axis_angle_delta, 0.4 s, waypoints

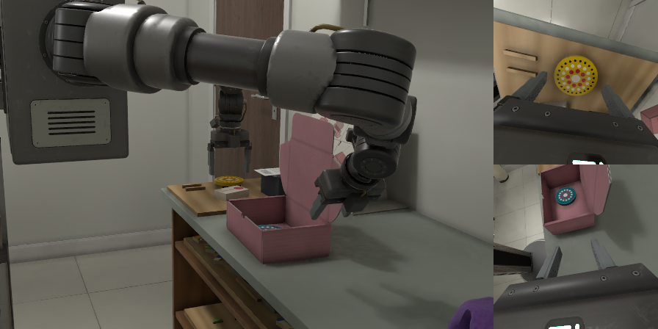R 511 -184 942, 5 70 -71, 100 -7 0, 56. L 582 522 863, -1 0 -100, 100 0 -1, 104. Camera -58 -1097 1264, 39 90 -22, 92 -39 2

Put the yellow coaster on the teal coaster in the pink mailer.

right position: -0.1 0.0 0.0
left position: 0.0 0.0 -2.6; rotation: 0.01 -1.00 -0.02 0.2; gripper: 10.3
